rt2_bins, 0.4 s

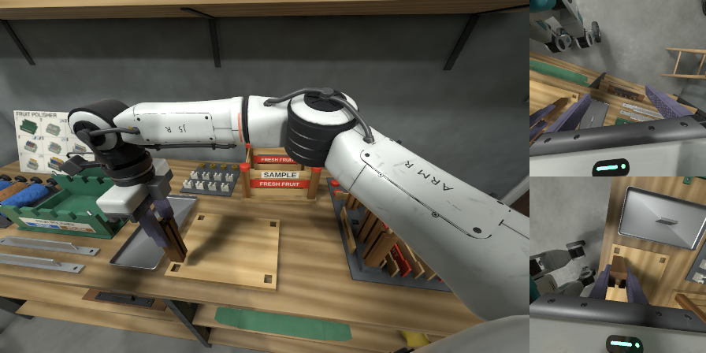R 462 100 174, -1 0 -100, 92 -38 -1, 32. L 381 381 298, 0 0 -100, 0 100 0, 128. Base. Camera 152 -29 526, 75 -27 -60, -34 -94 0

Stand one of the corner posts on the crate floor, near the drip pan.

0 129 145 126 129 128 118 215 128 128 128 128 128 128 0 128 128 128
